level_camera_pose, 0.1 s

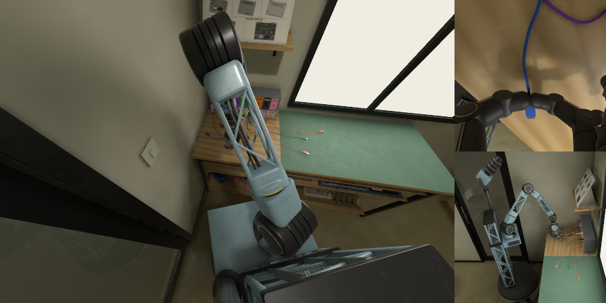R 49 809 620, 12 99 -5, 68 -4 73, 0, tips 0 -13 158, 30 109 168, 0 8 161, -30 109 168. Base. Camera 1625, 0 82 58, 100 0 0
R512702405512599495568496573000t500500500i500500500m500500500r500500500 B500500500

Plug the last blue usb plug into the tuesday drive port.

R512699406512599495568496573000t500506497m500491494
